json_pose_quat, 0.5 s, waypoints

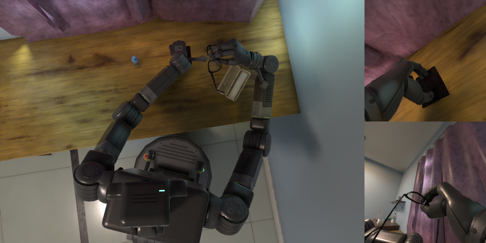R 523 -67 354, -32 93 -16, 29 26 92, 0, tips 15 42 123, 23 56 124, 6 56 124, -10 43 56, -22 42 51. L 624 74 16, 0 0 -100, -94 -33 0, 46, tips 15 -16 124, 23 -78 126, 6 -77 125, -10 -40 66, -21 -39 60. Base. Camera 186 -44 1313, 9 3 -100, 23 -97 -1
{"right": {"position": [0.523, -0.067, 0.354], "rotation": [0.220, -0.015, -0.762, -0.609], "gripper": 0.000, "thumb": [0.015, 0.042, 0.123], "index": [0.023, 0.056, 0.124], "middle": [0.006, 0.056, 0.124], "ring": [-0.010, 0.043, 0.056], "little": [-0.022, 0.042, 0.051]}, "left": {"position": [0.624, 0.074, 0.016], "rotation": [0.000, -0.815, 0.580, -0.001], "gripper": 0.046, "thumb": [0.015, -0.016, 0.124], "index": [0.023, -0.078, 0.126], "middle": [0.006, -0.077, 0.125], "ring": [-0.010, -0.040, 0.066], "little": [-0.021, -0.039, 0.060]}, "base": [0.000, 0.000, 0.000]}

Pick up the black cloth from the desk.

{"right": {"thumb": [0.017, 0.056, 0.117], "index": [0.022, 0.048, 0.122], "middle": [0.006, 0.049, 0.121], "ring": [-0.011, 0.042, 0.056]}, "left": {"position": [0.624, 0.075, 0.014], "rotation": [0.000, -0.815, 0.580, 0.000], "gripper": 0.038, "thumb": [0.015, -0.021, 0.124], "index": [0.023, -0.074, 0.125], "middle": [0.007, -0.073, 0.125], "ring": [-0.009, -0.040, 0.066], "little": [-0.021, -0.039, 0.059]}}
